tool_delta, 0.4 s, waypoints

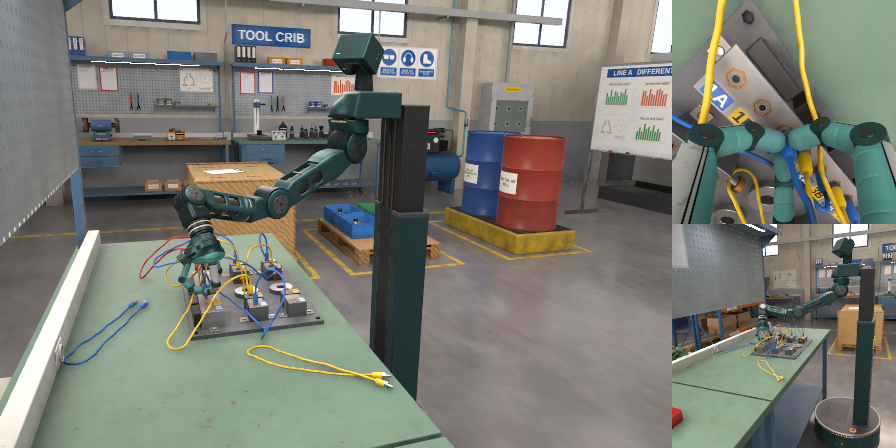R -321 494 1228, 0 100 0, -66 0 75, 8, tips 0 -8 136, 12 7 136, -12 7 135. Base. Camera 1414, 1 24 97, 100 -2 0

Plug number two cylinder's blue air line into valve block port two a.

R498501511500500500501t500519484i476486477m524486478 B500500500
